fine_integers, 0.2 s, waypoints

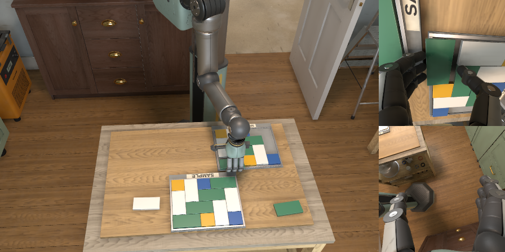R 317 -375 1332, 40 45 -80, 74 -67 -1, 126, tips 0 -75 145, 23 74 147, 0 74 147, -23 74 147. L 162 585 887, -5 -9 -99, -48 -87 11, 56, tips 0 38 144, 23 -37 146, 0 -37 146, -23 -37 146. Base. Camera 768 1213 2063, -36 -56 -75, -84 54 0
31686,-37511,133207,-25110,-11156,-8379,12610,0,-7531,14509,2303,7363,14674,0,7363,14674,-2303,7364,14674,16239,58518,88733,29410,-7524,-436,5635,0,3754,14430,2303,-3653,14621,0,-3650,14610,-2303,-3654,14636,0,0,0

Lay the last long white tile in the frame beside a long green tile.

31674,-37506,133209,-25108,-11160,-8388,12610,0,-7528,14510,2303,7360,14675,0,7360,14675,-2303,7360,14675,15655,57455,88726,29444,-7539,-408,5657,0,3700,14436,2303,-3584,14622,0,-3587,14611,-2303,-3592,14637,5,-10,0
